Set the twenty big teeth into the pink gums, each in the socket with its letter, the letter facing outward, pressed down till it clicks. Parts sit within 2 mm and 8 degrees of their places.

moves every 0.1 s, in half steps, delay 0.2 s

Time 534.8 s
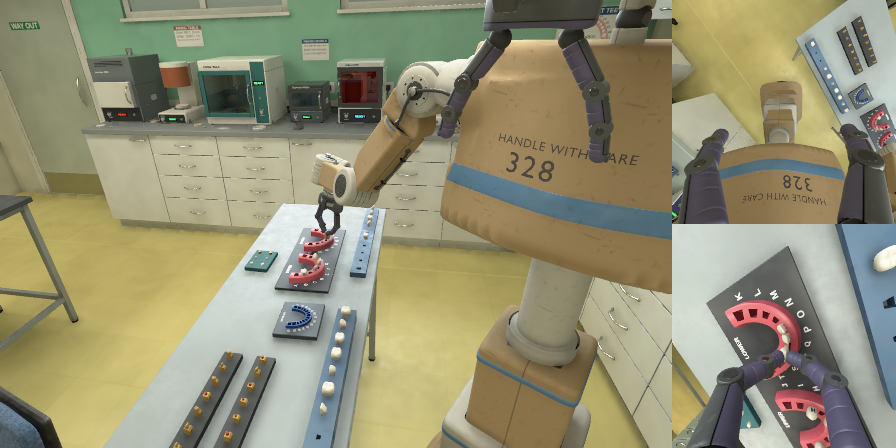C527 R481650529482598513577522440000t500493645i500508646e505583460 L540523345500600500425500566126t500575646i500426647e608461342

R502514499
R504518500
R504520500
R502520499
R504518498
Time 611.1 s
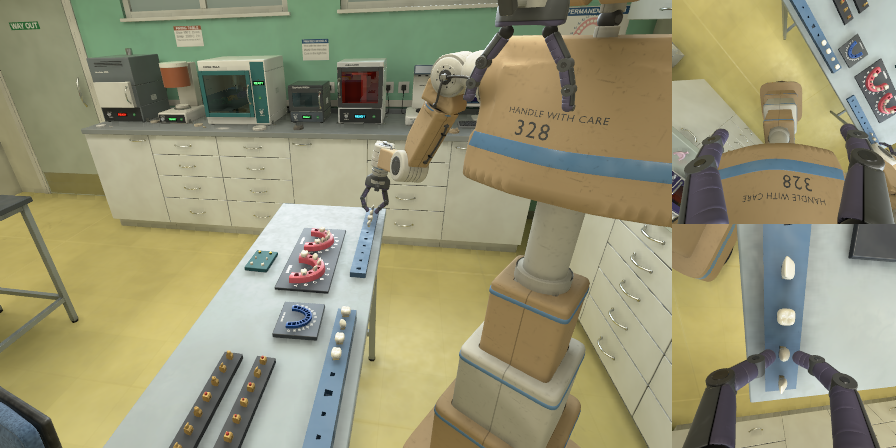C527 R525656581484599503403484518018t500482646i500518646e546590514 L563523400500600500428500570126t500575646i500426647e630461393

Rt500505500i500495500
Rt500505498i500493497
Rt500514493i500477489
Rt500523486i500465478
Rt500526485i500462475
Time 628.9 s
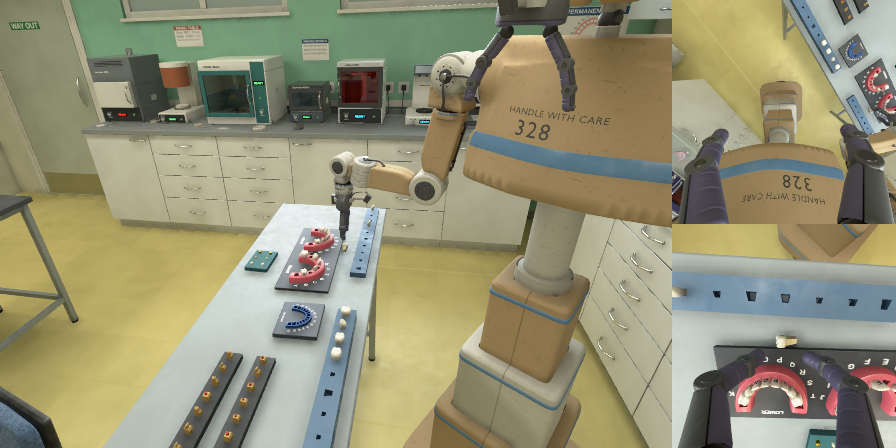C527 R498652526500600500487500401043t500470646i500530647e557597493 L563523400500600500428500570126t500575646i500426647e630461393

R504506500
hold
hold
hold
hold
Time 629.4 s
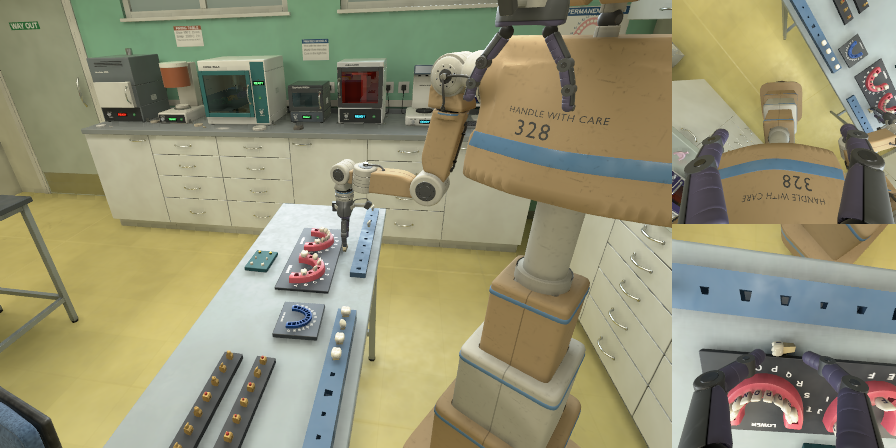C527 R498656526500600500489500401043t500470646i500530647e557597493 L563523400500600500428500570126t500575646i500426647e630461393

R502496499
R500496500
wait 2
R503506501
R503516501
R503522501501502502500
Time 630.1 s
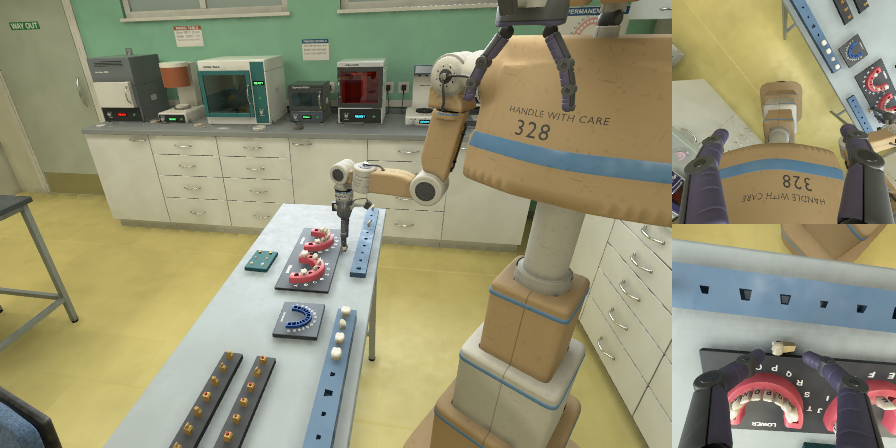C527 R498656526500600500489500401043t500470646i500530647e557597493 L563523400500600500428500570126t500575646i500426647e630461393

R502522499
R504518498
R503512501
R504508500
R502504499500500500500
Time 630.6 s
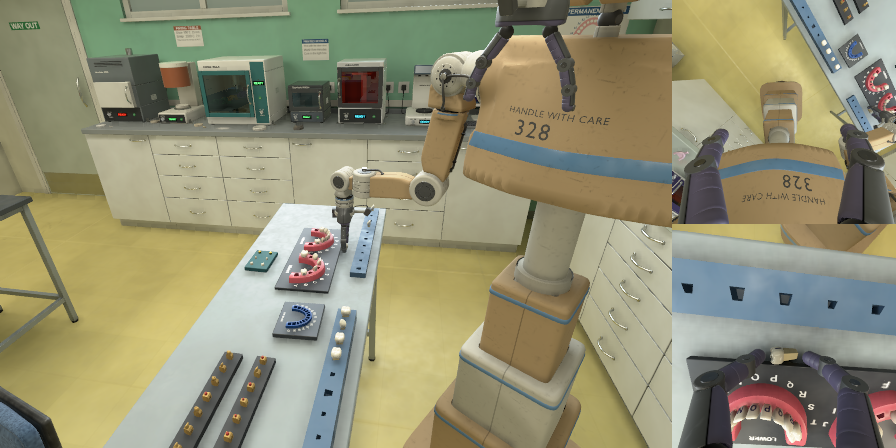C527 R498662526500600500488500401043t500470646i500530647e557597493 L563523400500600500428500570126t500575646i500426647e630461393

hold
hold
Rt500505500i500495500
hold
Rt500505500
Rt500505500i500495500
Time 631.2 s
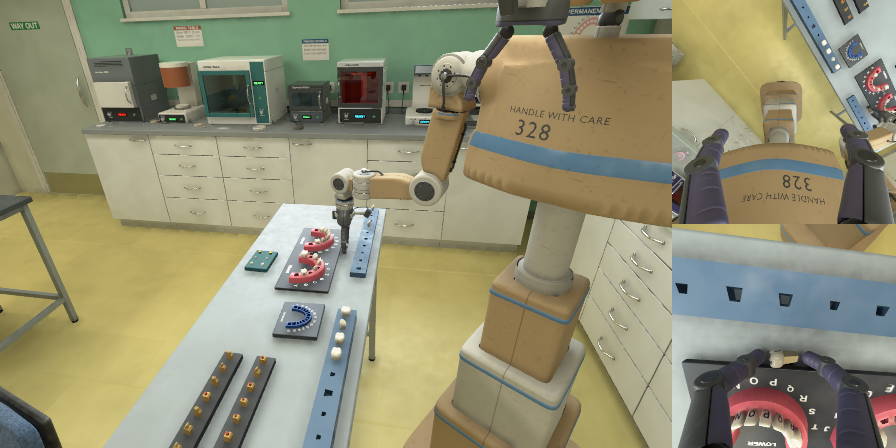C527 R497663526500600500488500401039t500472646i500528647e557597493 L563523400500600500428500570126t500575646i500426647e630461393

Rt500505500i500495500
Rt500505500i500495500
Rt500504499i500495499
Rt500509496i500486495
Rt500515494i500478491
Rt500515494i500477491
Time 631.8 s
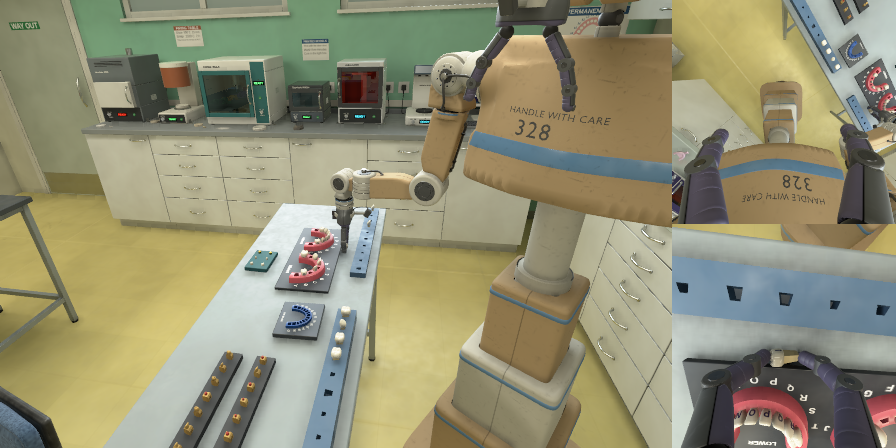C527 R497663526500600500488500401029t500477646i500523647e557597493 L563523400500600500428500570126t500575646i500426647e630461393

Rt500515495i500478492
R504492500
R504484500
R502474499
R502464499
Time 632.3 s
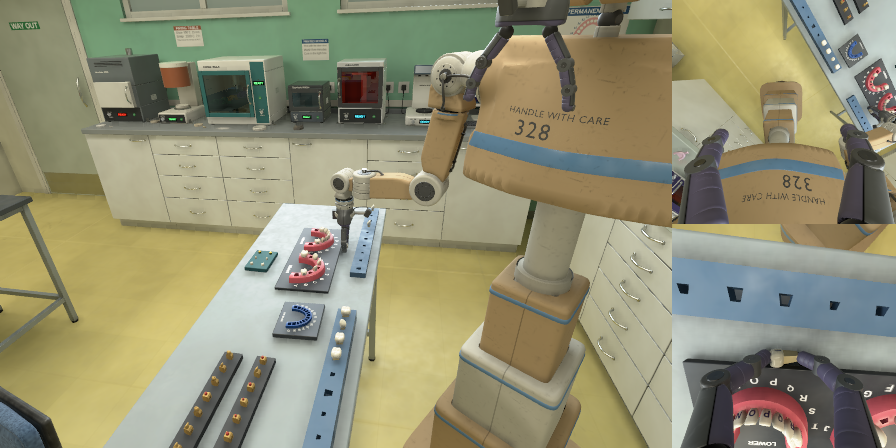C527 R498662526500600500488500401028t500478646i500522646e557597493 L563523400500600500428500570126t500575646i500426647e630461393

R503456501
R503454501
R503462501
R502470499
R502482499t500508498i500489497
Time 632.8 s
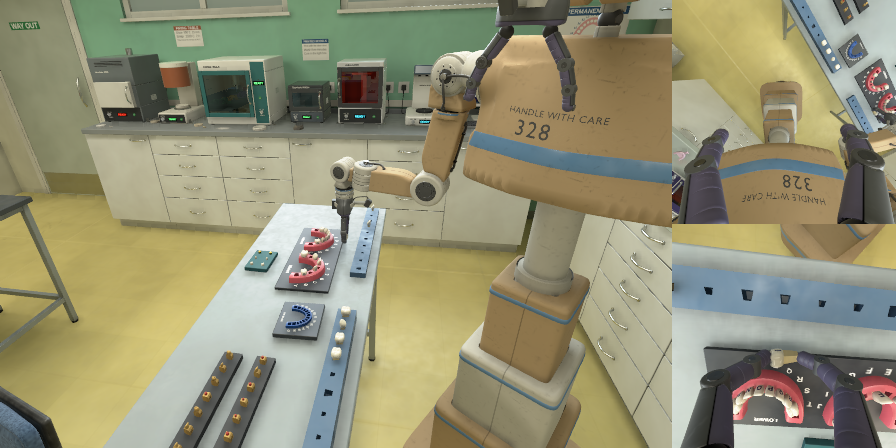C527 R498652526500600500488500401005t500488642i500509642e558597493 L563523400500600500428500570126t500575646i500426647e630461393

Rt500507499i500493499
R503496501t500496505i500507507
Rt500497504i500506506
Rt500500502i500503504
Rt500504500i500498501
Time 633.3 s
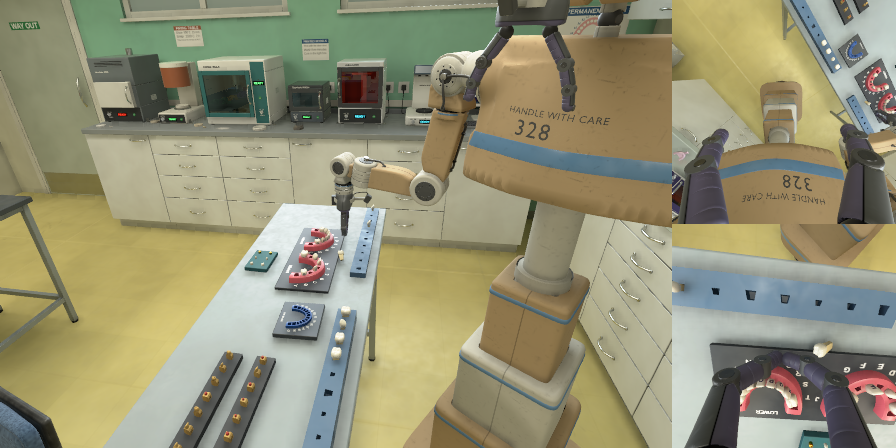C527 R497650526500600500488500401003t500489646i500508645e557597493 L563523400500600500428500570126t500575646i500426647e630461393

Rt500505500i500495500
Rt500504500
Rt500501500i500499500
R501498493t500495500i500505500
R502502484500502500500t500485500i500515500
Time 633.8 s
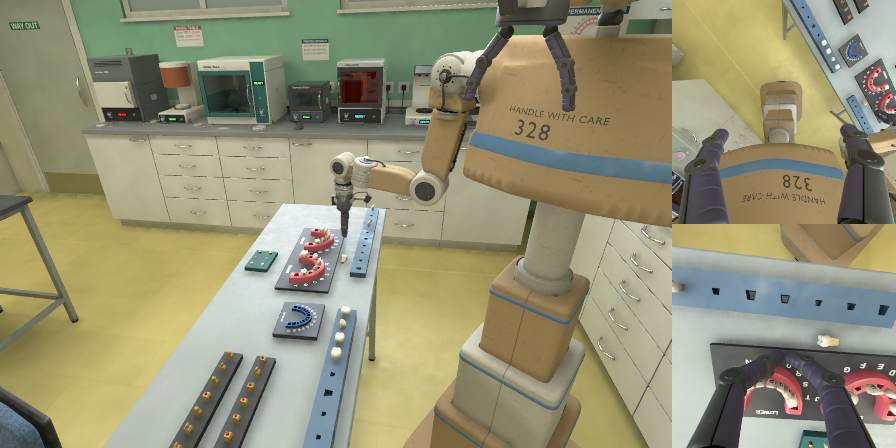C527 R497650526500600500488500401000t500493646i500507647e557597493 L563523400500600500428500570126t500575646i500426647e630461393

R501506471t500480500i500520500
R498510460500502500500t500484500i500517500
R498508453500504500500
R498504453
R496502458498504501500
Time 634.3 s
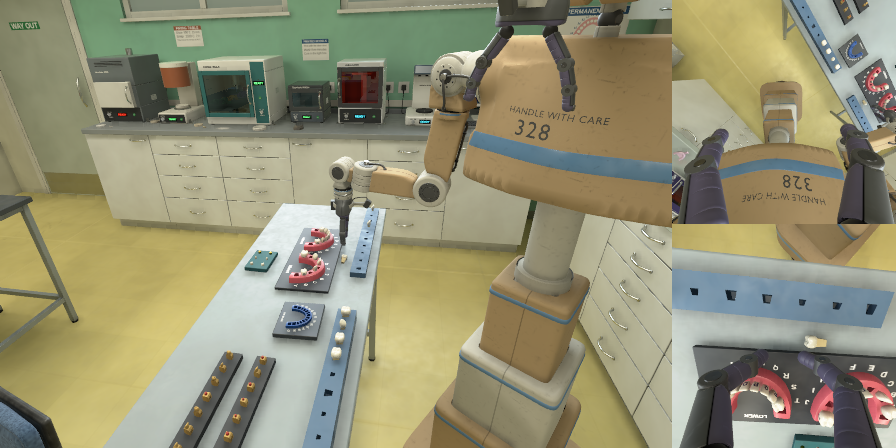C527 R497652518500600500486500401038t500472646i500527647e560597492 L563523400500600500428500570126t500575646i500426647e630461393

R497504467
R501508476500502500500
R502508484
R502506490
R502504495
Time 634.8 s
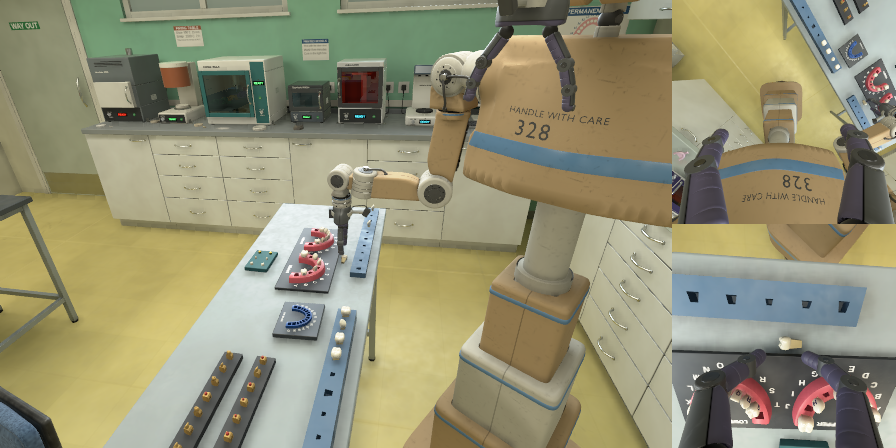C527 R496655510501600501484501401041t500471646i500528647e561597491 L563523400500600500428500570126t500575646i500426647e630461393

R501502497
hold
hold
hold
R505504496499508503500
R506514493499514503500
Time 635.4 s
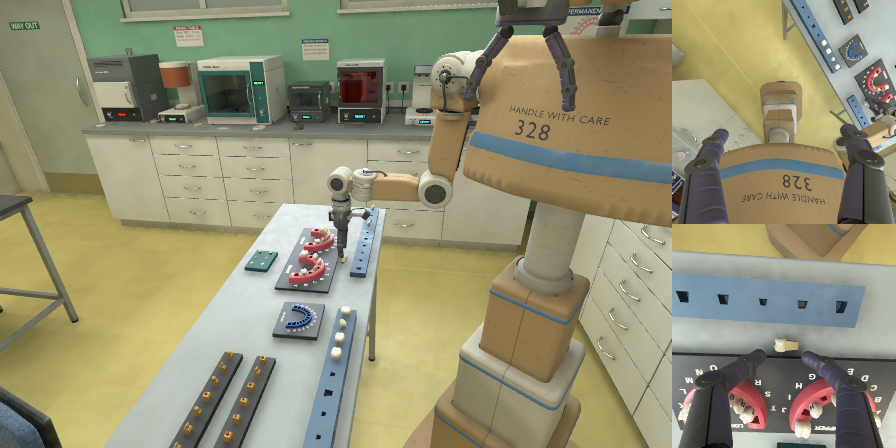C527 R495656509500600500484500401041t500471646i500528647e561597490 L563523400500600500428500570126t500575646i500426647e630461393

R505520496500512500500
R506522498500506500500
R502518499
R502514499
R502508499
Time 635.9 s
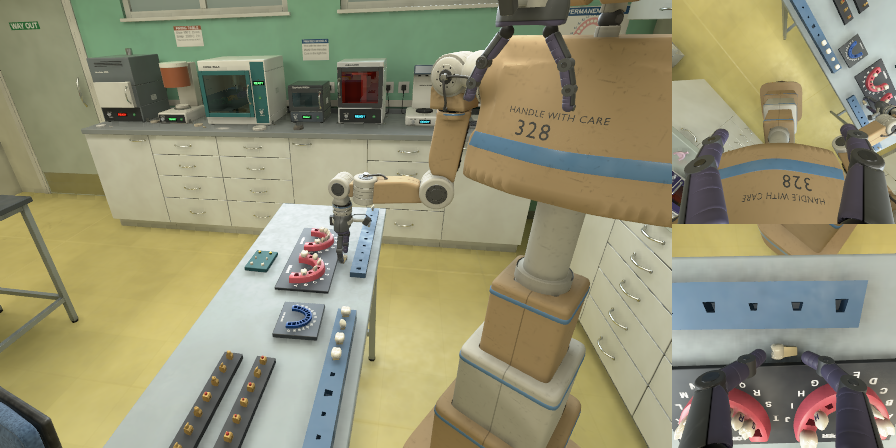C527 R496661508500600500476500403041t500471646i500528647e561597489 L563523400500600500428500570126t500575646i500426647e630461393

R504504498t500506500i500494500
hold
Rt500506500
R503500501t500506500i500494500
Rt500502499i500497499
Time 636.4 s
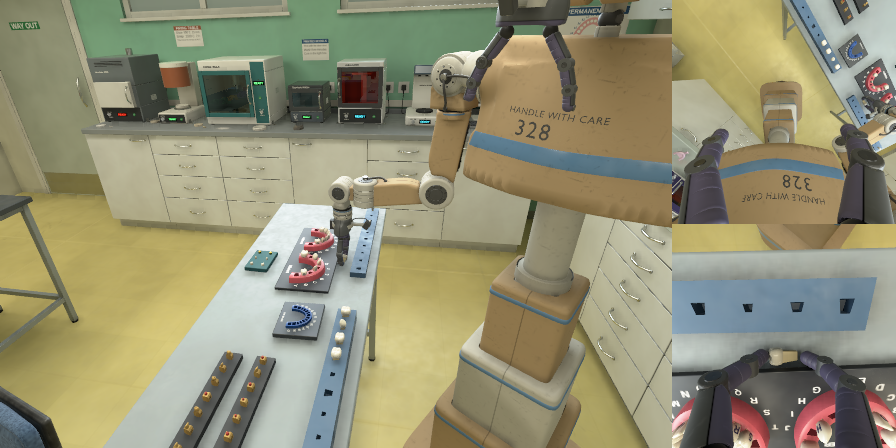C527 R496663508499600500476500403032t500476646i500525647e561597489 L563523400500600500428500570126t500575646i500426647e630461393

Rt500504498i500492497
R503500501t500504498
R505498507i500492498
R507498517
R510498528
R513498540
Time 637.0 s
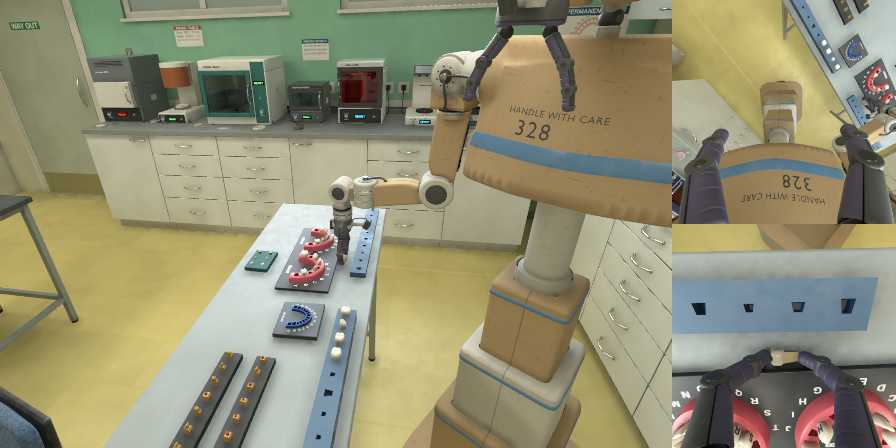C527 R496663509500600500476500403029t500477646i500524646e561597489 L563523400500600500428500570126t500575646i500426647e630461394

R515498552
R516498563
R517498567
R517498567
R516498565
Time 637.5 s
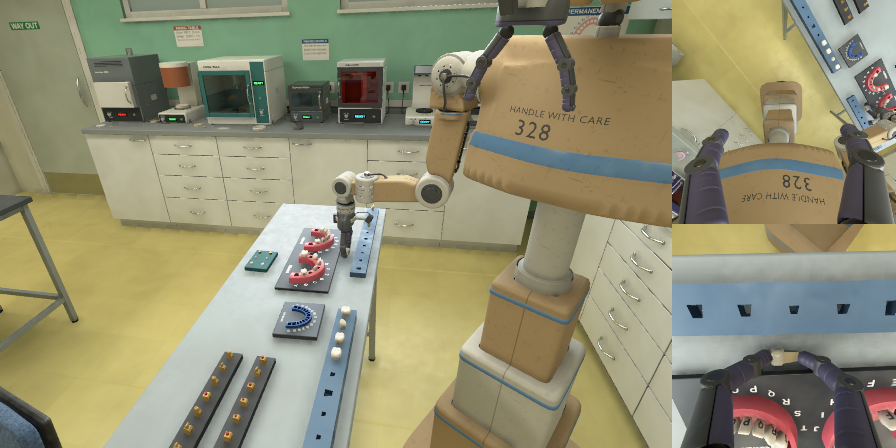C527 R499663522499600499476499403029t500478646i500524646e559597491 L563523400500600500428500570126t500575646i500426647e630461394

R514498566
R513500568
R513500568
R513498568
R513500568
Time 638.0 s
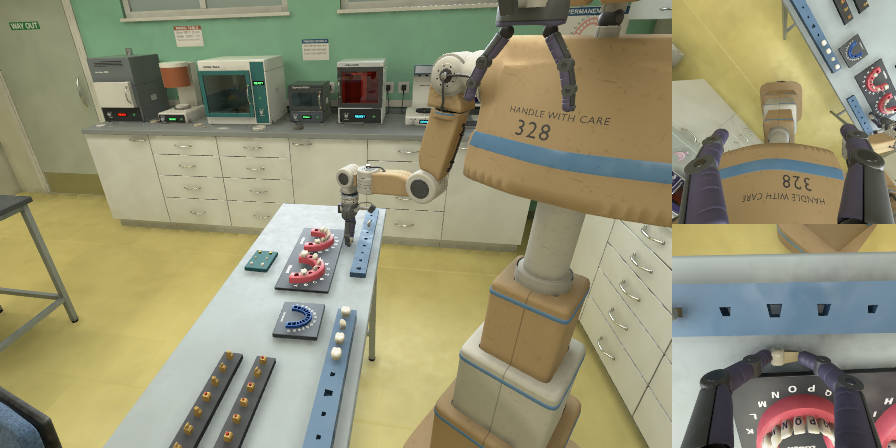C527 R502663540499600499476499403029t500478645i500524646e554596498 L563523400500600500428500570126t500575646i500426647e630461393

R513500566
R514500566502502499500
R513500566502508499500
R510500565502516499500
R504500557502528499500
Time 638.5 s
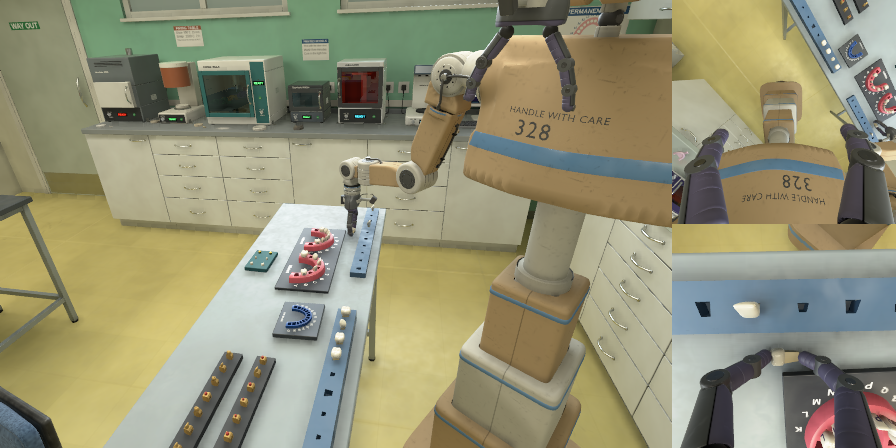C527 R505663558500600499475499403029t500478645i500524646e549592509 L563523400500600500428500570126t500575646i500426647e630461393

R500500546502544499500
R496500536502562499500
R495500528502574499500
R491500521500580500500
R492500516500582500500e463478511
